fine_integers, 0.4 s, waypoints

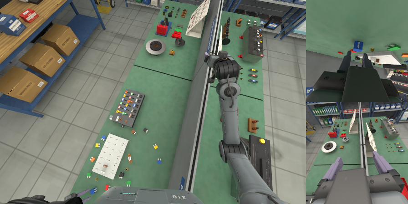R 684 -315 512, 85 -19 -49, -16 -98 9, 94. L -129 428 55, 28 -66 -70, 92 39 0, 36. Base. Camera 216 3 973, 36 2 -93, 6 -100 0
68354,-31473,51201,25752,-1386,14898,9400,-12927,42839,5537,13405,20194,-5593,3576,0,0,0

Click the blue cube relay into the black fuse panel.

68380,-31465,51207,25749,-1389,14904,9400,-12887,42744,1771,13456,20244,-5514,3576,-8,9,1
